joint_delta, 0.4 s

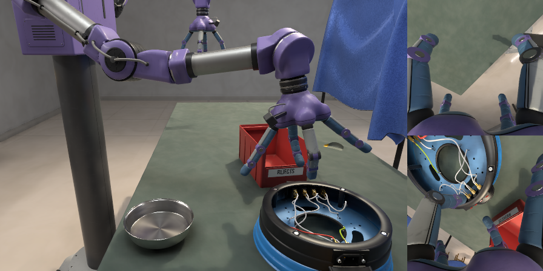R joints 50 10 48 36 -103 -71, 796 -399 871, 22 -8 -97, -10 99 -10, 62, tips 0 -41 179, 144 0 160, 0 41 179, -144 0 160. L joints -11 129 122 -81 71 -81, 444 406 1091, 0 0 -100, 0 -100 0, 195, tips 0 110 179, 110 0 179, 0 -110 179, -110 0 179. Camera 632 -1030 1152, -12 94 -32, 99 13 0

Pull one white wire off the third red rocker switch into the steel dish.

R488499496491523492501t500500500i503500497m500500500r497500497
